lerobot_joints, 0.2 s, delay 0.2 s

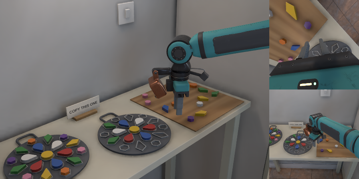R joints -30 0 104 0 75 -22, 577 293 64, 0 1 -100, -78 63 0, 35. Camera -45 1062 597, 67 -61 -42, -68 -74 -2
{"j1.pos": -29.6, "j2.pos": 0.2, "j3.pos": 104.4, "j4.pos": 0.2, "j5.pos": 75.0, "j6.pos": -21.7, "grip.pos": 32}

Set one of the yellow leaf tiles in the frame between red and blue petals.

{"j1.pos": -21.3, "j2.pos": -5.8, "j3.pos": 112.1, "j4.pos": -0.3, "j5.pos": 73.5, "j6.pos": -22.3, "grip.pos": 32}
